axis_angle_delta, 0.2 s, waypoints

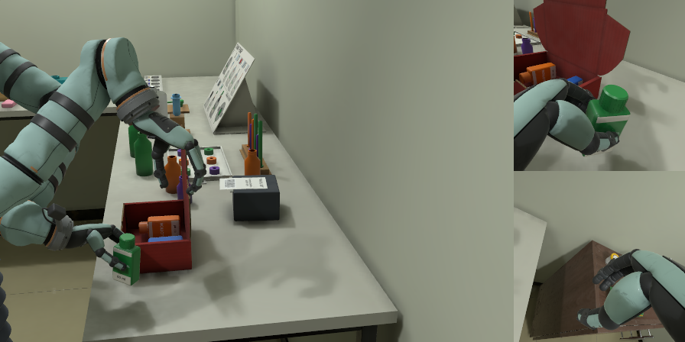R 571 -170 1055, 1 1 -100, 91 -42 1, 37, tips 12 14 104, 18 64 105, 3 65 105. L 457 -50 859, 73 -34 -60, -42 -91 0, 23, tips 13 -22 104, 18 -56 105, 2 -57 105. Base. Camera 666 -1025 1383, 3 94 -34, 100 -3 0

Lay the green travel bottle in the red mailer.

right position: 0.1 -0.1 0.0; rotation: -0.38 -0.91 -0.12 0.3; gripper: 3.7; thumb: 0.0 0.0 0.0; index: 0.0 0.0 0.0; middle: 0.0 -0.1 0.0
left position: -0.6 1.4 0.8; rotation: 0.12 0.36 0.92 19.5; gripper: 0.7; thumb: 0.2 -2.0 -0.7; index: -0.1 1.4 -0.4; middle: 0.0 0.6 -0.2
base: 0.0 0.0 0.0
